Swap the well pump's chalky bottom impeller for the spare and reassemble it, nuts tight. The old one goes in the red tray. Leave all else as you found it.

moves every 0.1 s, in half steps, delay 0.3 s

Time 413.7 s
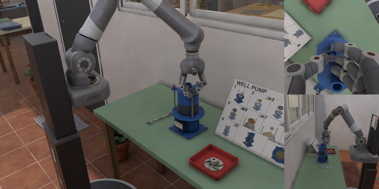C527 R549659558500600500400500509009t500483675i530512677m500516678r470510677e472535587

R500494500500468500500t500497499i500504500m500504499r500504500
R500492500500438500500m500503500e494488471
R500492500500410500500t500498500i500503500r500505500e492486461
R500494498500398500500i500503501r500505501
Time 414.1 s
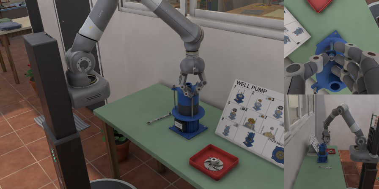C527 R549658558500600500401500489014t500481675i530515677m500518678r470513677e472534585

R500496500500396500500t500499501i500503501r500505501
R500498502500396500500
R500500500500396500500
R500500500500396500500i500501500
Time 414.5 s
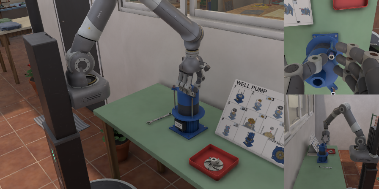C527 R549657558500600500437500423017t500479675i530518678m500520678r470518677e470531578

R500500500500396500500
R500500500500396500500
R500500500500394500500
R500500500500396500500
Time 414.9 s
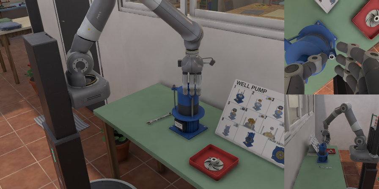C527 R549657558500600500502500400018t500479676i530519678m500520678r470519678e470530572

R500500500500396500500
R500498500500396500500
R500498500500396502500
R500500500500396502500
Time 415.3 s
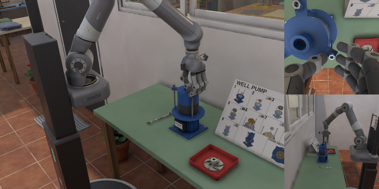C527 R549657558501600500573499432018t500479676i530519678m500520678r470519678e469530566

R500500500500396500500
R500500500500396500500
R498500500500396500500e498500470
R500500500500396500500
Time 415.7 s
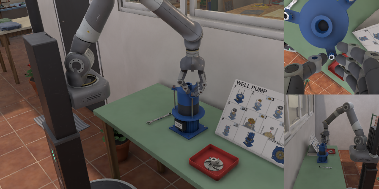C527 R549657558500600500600500505018t500479676i530519678m500520678r470519678e469530561

R500500498500396500500
R500500500500396500500
R500500500500396500500
R498504502500394500500i500501501
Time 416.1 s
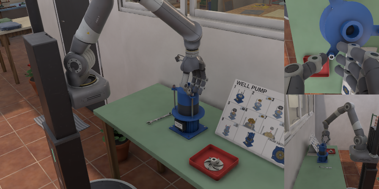C527 R549657558500600500566500575018t500479676i530519678m500520678r470519678e469530555

R500506500498394500500
R500508500498396500500
R500508500500404500500
R500506500500440500500
